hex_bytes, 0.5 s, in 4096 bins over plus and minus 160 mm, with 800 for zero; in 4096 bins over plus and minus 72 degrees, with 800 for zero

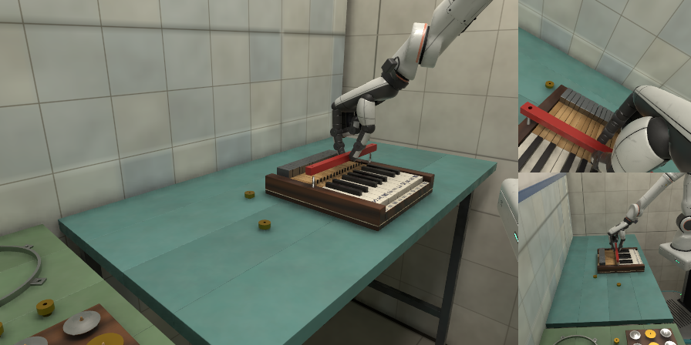R 218 244 894, -11 99 -9, -70 -1 71, 3, tips 22 47 176, 23 79 178, 9 64 89, -14 60 80, -31 59 73. Base. Camera 350, 0 31 95, 100 1 0

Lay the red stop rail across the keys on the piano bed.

7FC7F78278027FA7E4FFD800800800800800800800800800800800800800800800800800800
